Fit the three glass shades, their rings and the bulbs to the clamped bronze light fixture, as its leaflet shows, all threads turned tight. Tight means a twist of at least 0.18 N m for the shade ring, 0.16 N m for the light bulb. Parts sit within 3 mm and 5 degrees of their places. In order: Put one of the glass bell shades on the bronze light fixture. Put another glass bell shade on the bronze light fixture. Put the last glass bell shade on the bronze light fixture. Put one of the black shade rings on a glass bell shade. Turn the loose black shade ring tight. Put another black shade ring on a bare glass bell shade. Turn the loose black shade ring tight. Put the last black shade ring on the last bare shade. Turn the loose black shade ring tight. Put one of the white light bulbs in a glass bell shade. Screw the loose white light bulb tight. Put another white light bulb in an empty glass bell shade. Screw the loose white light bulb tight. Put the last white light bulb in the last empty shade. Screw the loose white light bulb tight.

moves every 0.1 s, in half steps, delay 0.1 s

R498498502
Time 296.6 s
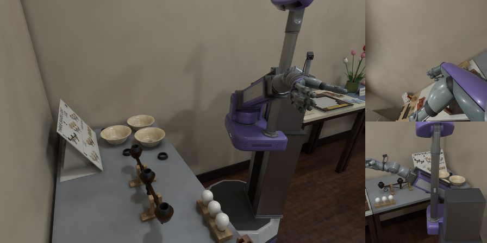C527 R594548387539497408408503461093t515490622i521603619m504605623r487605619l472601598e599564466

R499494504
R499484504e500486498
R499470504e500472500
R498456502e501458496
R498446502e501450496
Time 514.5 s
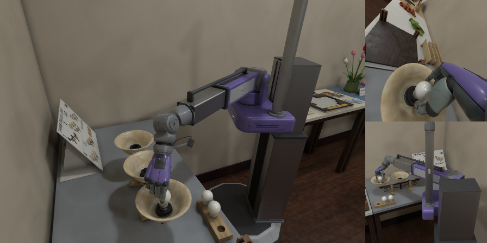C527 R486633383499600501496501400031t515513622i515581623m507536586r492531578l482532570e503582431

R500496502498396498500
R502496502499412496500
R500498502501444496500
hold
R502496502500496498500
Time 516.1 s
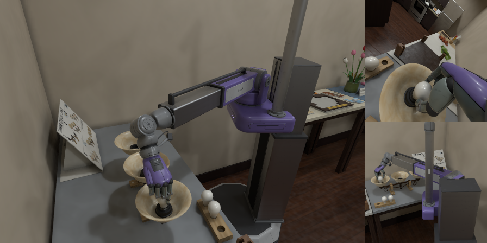C527 R486633383500600501543500410023t515517622i516574623m507535585r492531576l482532568e488582426

R499498504500608502500t503523494m500498496r500499496l501499496
R501498504500614502500m500498496r500499496
R501498504500614502500m500499496r500499496l501499496
R502498502500612502500m500499496r500499496l501500496
R502498502499612504500t502521495m500499496r500499496
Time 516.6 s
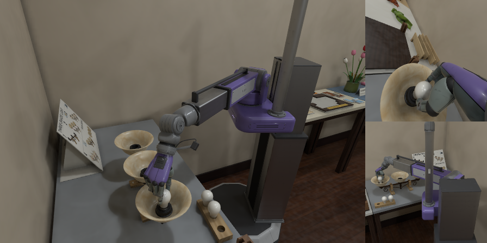C527 R486634383501600501455501411020t515519622i515575623m507532579r492530571l483530562e510582430

R502498502502614502500m500499496r500499496
R502498502502614502500m500500496r500499496l500500498
R501498504502614502500
R501498504502614502500
R502498502504614501500m500500497r500500497l500501499
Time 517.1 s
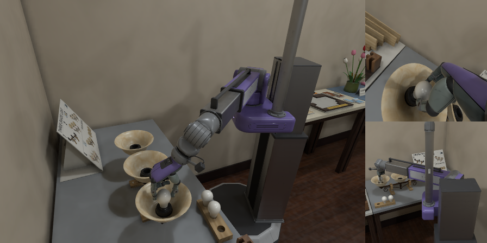C527 R486634383501600499401501487020t515519622i515575623m507532573r492528566l483530558e524583414

R502498502504612501500
R502498502504604501500
R504496503502588500500
R502496502502556498500
hold
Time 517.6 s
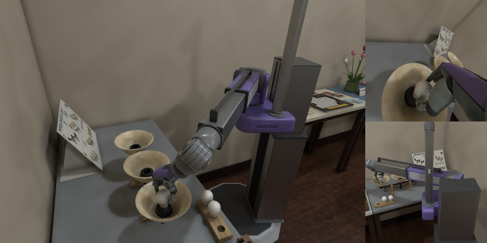C527 R486634384499600499429500570020t516518622i515575623m507532570r492528564l483531556e520583390

hold
hold
R504496503500498500500t500511498i501488499
R504496503500494500500t499500500i500501500r500500501
R502496502500486500500t500499500r500500501
R502498502500472500500r500500499
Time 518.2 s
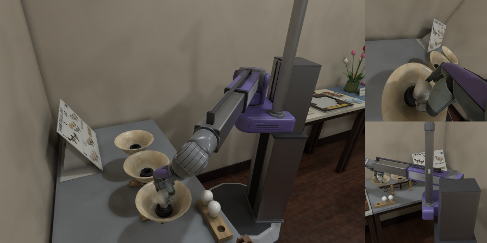C527 R486634384500600500435500576021t516518622i515576623m507532570r492528564l483531556e518583388

R502498502500446500500t500499500i500499500r500500499
R502498502500420500500i500501500
R500498502500402500500t499495500i500504500m500500501r500500501
R500498502498392502500t499496500i500505500m500502508r499501506l500500502
R500498502498388502500t499498500m500503510l500500508
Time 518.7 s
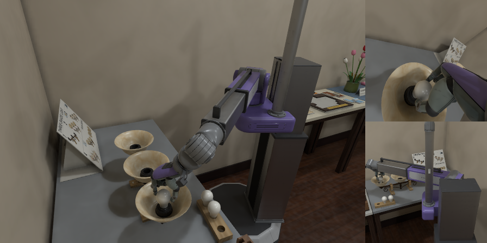C527 R486634384501600501406501533025t516515622i515579623m507532570r492528565l483531556e524583401

R502496502498386500500i501501500m499504510r499502510l499501511
R500496502498386500500i500499500m499503508r500502508l499501508
R500496502496386499500i500499500m500501503r500502505l500501507
R500498502496386499500m500501503r500501502l500501505
R500498502496386499500m500501502r500501501
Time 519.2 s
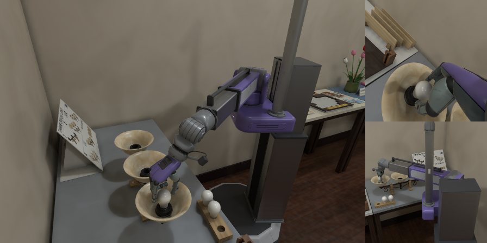C527 R486634383501600502420502441030t515513622i515582623m506536583r492531577l482532567e519583424

R500496502496388499500
R500496502496386497500m500500502
R498496502496384497500
R498496502498388498500m500500502
R500496502498396498500
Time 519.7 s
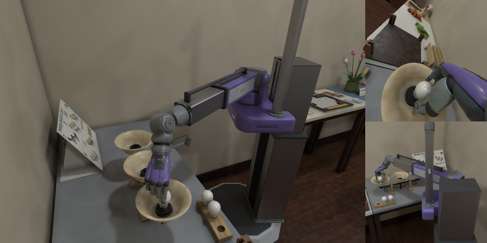C527 R486634383499600501505501400030t515513622i515582623m506536586r492532578l482532570e498583430

R502496502498410498500
R500498502498444498500
hold
hold
R502496502500500498500
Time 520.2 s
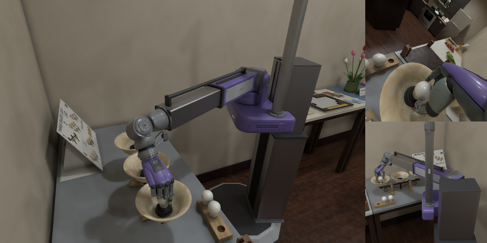C527 R486634383499600499562500422030t515513622i515582623m506536587r492532578l482532570e483583422

hold
hold
R500498502500502500500t500503500i500496500
R500498502500504500500t500506500i500493500
R502498502500506500500t500510500i500490500
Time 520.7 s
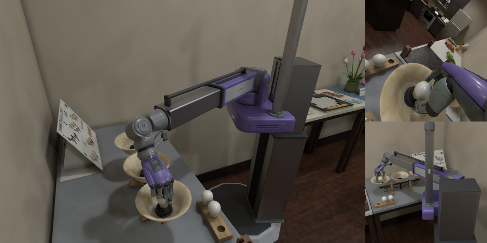C527 R486634383500600500561500421028t515515622i515580623m506536587r492532578l482532570e483583422

R502498502500508500500t500509500i500495500
R502498502500514500500t500500499
R502498502500526500500t502508498i501488499m500499497r500499497l501500498
R502498500500554500500t502516496i502480497m500498496r500499496l501499496
R502498502500580500500t503520495i502478496m500498496r500499496l502499496
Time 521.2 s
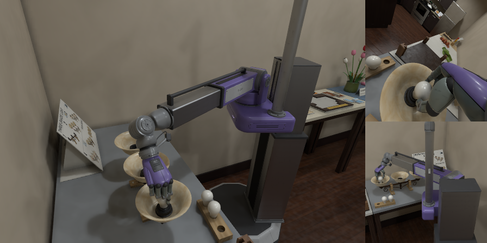C527 R486634383500600500549500413023t514517622i515575623m506536585r492531577l482532569e485583424

R502498502500598502500t503523494i503477495m500498496r500499496l502499496
R499498504500608502500i503478496m500498496r500499496l502500496
R502498502500612502500i503477496m500499496r500499496l501499496
R501498504500614502500m500499496r500499496l501499496
R502498502500612502500t503521495m500499496r500499496l500499496
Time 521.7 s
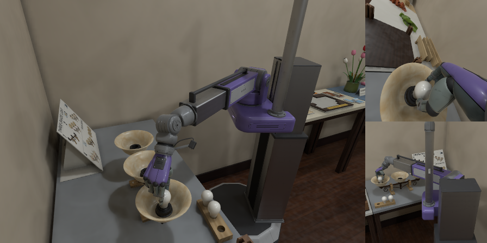C527 R486634383501600501464501407020t514518622i516575623m507533579r492530572l484531562e505583431

R502498502500614502500m500499496r500499496
R502498502502614502500m500499496r500499496l500500498
R502498502502614502500m500499496r500499496l500501498
R502498502502614502500
R502498502502616502500m500500497r500500497
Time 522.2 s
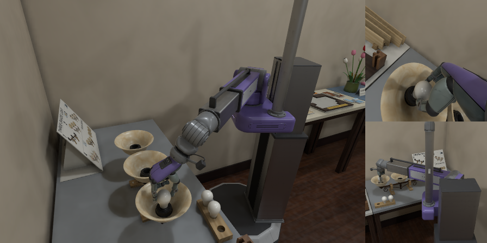C527 R486634384501600499403501478020t515519622i516575623m507532573r492528567l483531558e523583419

R502498502504614501500
R502498502504614501500
R502498502502604500500m500501498r500501498
R502498502502588500500
R502496502502554498500
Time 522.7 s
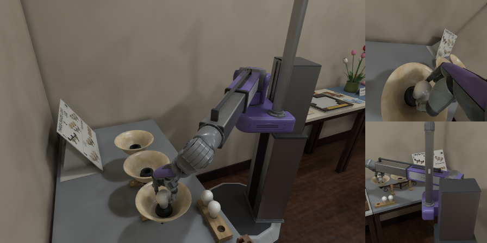C527 R486634384499600499424500566020t515518622i516575623m507532570r492529565l483531557e522583394

R500496500502522498500
hold
R502498502
hold
Rt501511498i500488499
R502496502500498500500t499500500i500501500r500499500
R502498502500490500500t500499500r500499500
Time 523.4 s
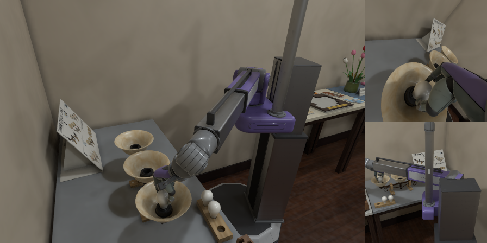C527 R486634384500600500436500577021t515518622i516575623m507532570r492529564l483531557e518583388

R502498502500480500500r500500499
R500498502500460500500t500499500i501500500r500501500
R500498502500434500500
R500498502498410500500t499495500i500505500m500500501
R502498502498394500500i499506500m500501508r499501504l500500502
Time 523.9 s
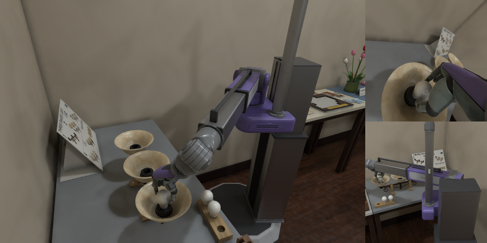C527 R486634384500600501418500557024t515516622i516577623m507532570r493529565l483531557e522583394

R502496502498388500500t500497500m500502509r499501506l499500509
R502498502498384502500t500501500i499501500m500502509l499500506
R500496502498386502500t500501500m500503508l500501509
R500498502498386502500m500502507r500501503l500501506
R500496502496386499500i500499500m500501506r500501503l500501506
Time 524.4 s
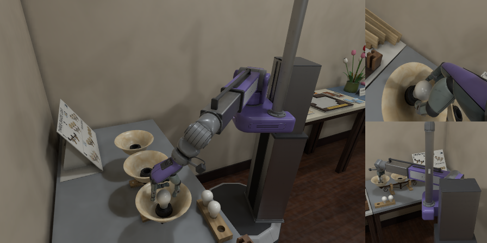C527 R486634383500600501406501466031t515513622i515583623m507535580r492530572l482531564e523583418

R500498502496386499500r500501503
R499496504496386499500m500501502r500501503
R500496502498386500500l501501502
R500496502498386498500
R500496500499384496500
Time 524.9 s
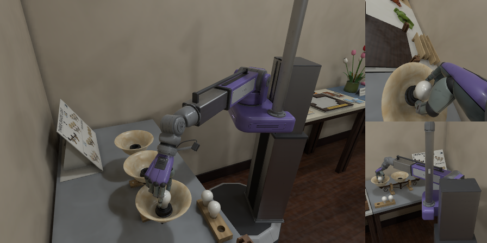C527 R486634384499600501475501403031t515513622i515582623m507536586r492532577l482532570e506583431

R500496502497390495500
R500496502498400498500
R500498502498426498500
R500496502500462498500
R502496502501488496500
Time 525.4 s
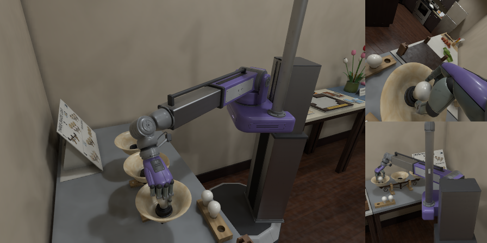C527 R486634383499600500558501418031t515513622i515582623m507537587r492532578l482532570e485583423

R502496502
hold
hold
hold
R502498502500502500500t500503500i500497500
R502498502500504500500t500507500i500494500
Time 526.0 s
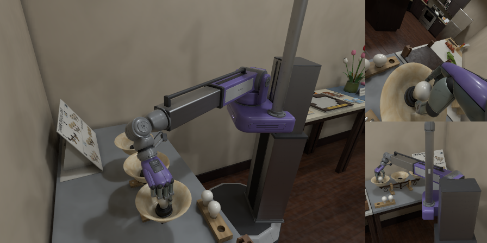C527 R486634383500600500562500422031t515513622i515582623m507537587r492532578l482532570e483583422

R502498502500506502500t500510500i500491500
R502498502500508502500t500509500i500490500
R502498502500514500500t500502499i500497500m500499500r500499500
R500498500500526500500t501510497i501489499m500498496r500498496l501500497
R500498500500554500500t503518495i502481497l501499496
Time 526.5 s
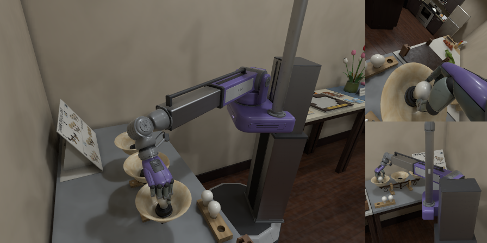C527 R486634384500600500557500418024t514517623i515577623m507537587r492532578l482532570e484583423

R502498502500580500500t503519495i502481497m500498496r500499496l502499496
R501498504500600502500t502525494i502476496m500498496r500499496l502499496
R499498504500608502500m500498496r500499496l502500496
R502498502500610502500i502476495m500499496r500499496l501499496
R500498502500614502500i503475495m500499496r500499496l501499496
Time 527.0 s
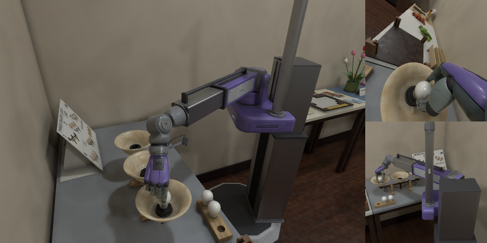C527 R486634383501600501492501400020t515519622i515575623m507533580r492530572l483531564e500583431

R500498502499612504500m500499496r500499496l500499496
R499498504499614504500m500499496r500499496
R501498504500614502500t503523494m500499496r500499496
R501498504502614502500m500500496r500500496l501501499
R501498504502616502500
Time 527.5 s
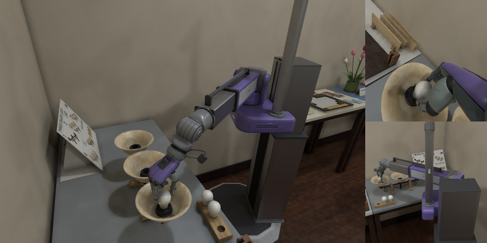C527 R486634383501600499414501450019t515519622i516576623m507532574r492528567l483530559e520583423

R502498502504616503500
R502498502504616501500m500500498r499500497l500501499
R501498504502610500500
R501498504502602500500
R501498504504590499500
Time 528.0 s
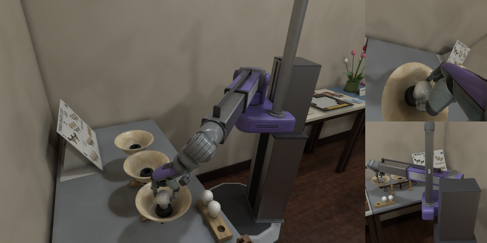C527 R486635384500600499410501544020t516519622i516575623m507532571r492528564l483531556e523583399

R502496502504554499500
R502496502502522500500
hold
hold
R502496502500498498500t501518496i501482497
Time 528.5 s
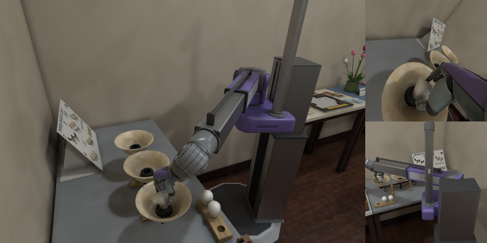C527 R486635384499600500436500577020t516519622i516575623m507532570r492528564l483531556e518584388

R502496502500494498500t500506499i500494499r500500499
R502496502500484500500t500499500i500501500r501500500
R502498502500472500500r499500500
R502498502500446500500t499499500i500501500r499500500
R500498502500420500500
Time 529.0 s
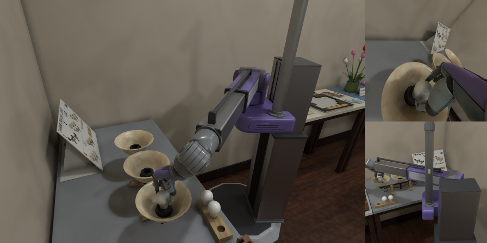C527 R486635384501600500426500568023t517517622i516577623m507532570r492528564l483531556e519583390

R500498502500400502500t499497500i500502500
R500498502498390502500t499496500i500505500m500501505r500500503l500500502
R500496500498386500500m500502509r500501506l500500508
R502496500498386500500t499499500i499503500m500503510l500500510
R500496502498384502500i499500500m499503509r500502509l500501510
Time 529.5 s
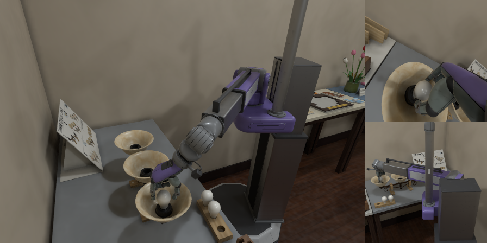C527 R486635383501600501401501486030t516513622i516582623m507533577r492529569l483531560e525583411

R502498502496384501500m499502507
R500498502496384499500m500501503r500501503l500501504
R500496502496386499500m500501503r500501502l500501502
R498496502496386499500m500501502l500501502
R500496502496384499500
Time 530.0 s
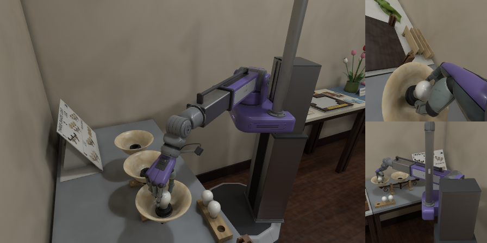C527 R486635383500600501457501410030t515513622i515582623m506536585r492531577l482532568e512583429

R500496500498384498500m500500502l500500502
R500496500498386498500m500500501
R498496502498396498500
R500496502498410498500
R500496502498444498500
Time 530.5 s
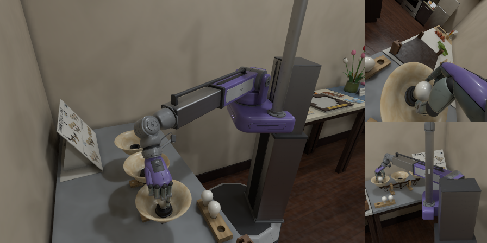C527 R486635383499600501548501412031t515513622i515582623m506536587r492531578l482532570e489583426

hold
hold
hold
R502498502500502500500t500503500
R502498502500504500500t500507500i500496500
R502498502500506500500t500510500i500493500
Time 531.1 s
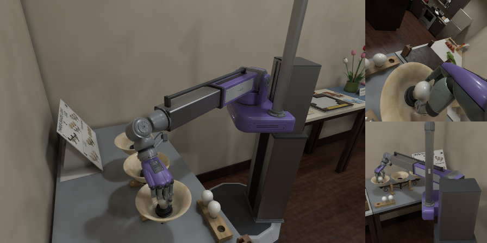C527 R486634383500600500562500421030t515514622i515582623m506536587r492531578l482532570e483584422

R500498502500508500500t500509500i500491500
R502498500500514500500t500496500i500492500
R502498500500526500500t500500499i500499500
R502498500500554500500t501510497i501492499m500499496r500499496l501500497
R499498504500576500500t503521494i502486498m500498496l501499496
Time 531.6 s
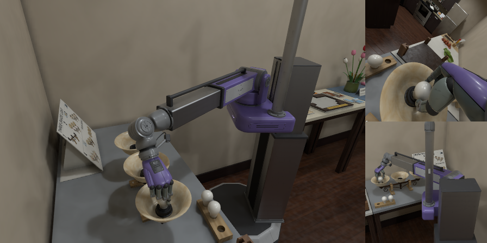C527 R486635383500600500553500415025t514515623i515575623m506536587r492531578l482532570e485584424

R501496504498578502500t503521495i502484498m500498496r500499496l502499496
R502494502498570502500t504524494i502479496m500498496r500499496l502499496
R502494500500562502500i501478496m500498496r500499496l502500496
R502494500500560502500t507522494m500499496r500499496l501499496
R500494502500560502500m500499496r500499496l501499496
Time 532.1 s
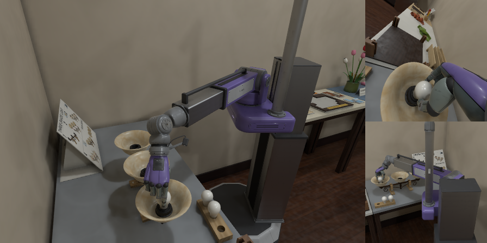C527 R486635383501600500495500400020t511519622i517575623m506534581r492530573l484531564e500584431

R500494502500558502500t509523494m500499496r500499496l500499496
R500494502500546502500t510523494m500499496r500499496
R504494503500534502500t511523494m501499496r500499496
R504494501500524500500t513523494m501499496r500500496l500501499
R502494502500522500500
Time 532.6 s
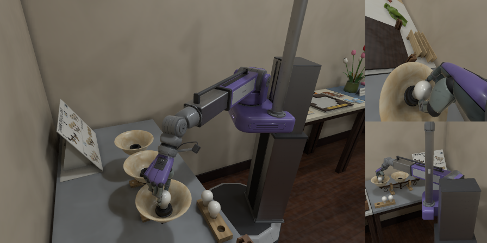C527 R486635383500600500455500411019t510519622i517575623m507532575r492528567l483530558e510584431

R502494502500520500500t513523494i500480496m500500497r500500497l500501499
R502498502500498500500
hold
Rt513524494m500501499r499501498
hold
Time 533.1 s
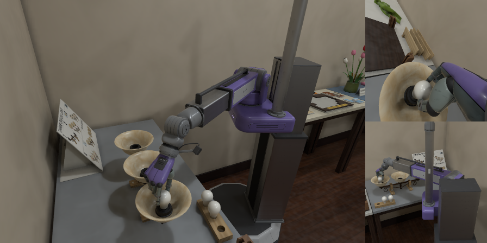C527 R485635383500600500450500413019t512519622i515574623m507532571r492528565l483531557e511584430

hold
R504496501t510520495i502484498r500500499
R504494501t504508499i500493500
Rt500499500i499500500r500499500
R504492501i500500499r500499500
R504494501i501500500r499500500
Rt501500500i501500500r500501500
